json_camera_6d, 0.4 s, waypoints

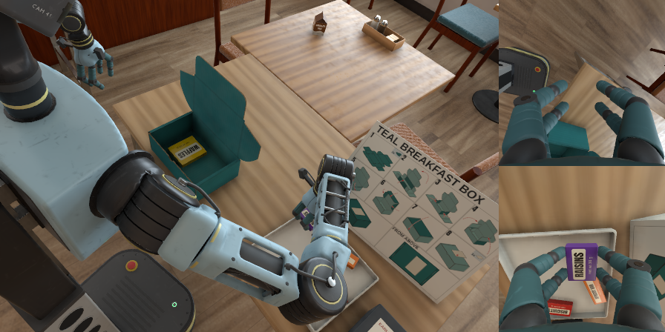R 170 142 958, -11 59 80, 83 -38 40, 40, tips 18 -28 131, 19 28 131, -19 28 131, -19 -28 131. L -465 -276 1074, -3 50 86, 31 -82 49, 39, tips 19 28 131, 19 -28 131, -19 -28 131, -19 28 131. Base. Camera 899, 11 -59 -80
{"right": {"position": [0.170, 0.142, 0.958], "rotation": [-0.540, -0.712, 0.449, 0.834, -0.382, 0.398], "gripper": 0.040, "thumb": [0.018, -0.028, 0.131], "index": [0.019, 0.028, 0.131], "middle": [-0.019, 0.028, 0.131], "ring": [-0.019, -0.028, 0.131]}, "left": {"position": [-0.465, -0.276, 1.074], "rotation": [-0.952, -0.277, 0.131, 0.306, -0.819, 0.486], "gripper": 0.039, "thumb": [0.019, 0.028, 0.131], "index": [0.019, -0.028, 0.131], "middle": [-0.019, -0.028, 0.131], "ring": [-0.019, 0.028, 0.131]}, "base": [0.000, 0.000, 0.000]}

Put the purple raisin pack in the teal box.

{"right": {"position": [0.082, 0.115, 0.916], "rotation": [-0.956, -0.285, 0.076, 0.272, -0.752, 0.600], "gripper": 0.025, "thumb": [0.018, -0.021, 0.129], "index": [0.019, 0.015, 0.128], "middle": [-0.019, 0.015, 0.128], "ring": [-0.019, -0.016, 0.128]}, "left": {"position": [-0.465, -0.276, 1.074], "rotation": [-0.952, -0.277, 0.132, 0.305, -0.819, 0.486], "gripper": 0.039, "thumb": [0.019, 0.027, 0.131], "index": [0.019, -0.028, 0.131], "middle": [-0.019, -0.029, 0.131], "ring": [-0.019, 0.029, 0.131]}, "base": [0.000, 0.000, 0.000]}
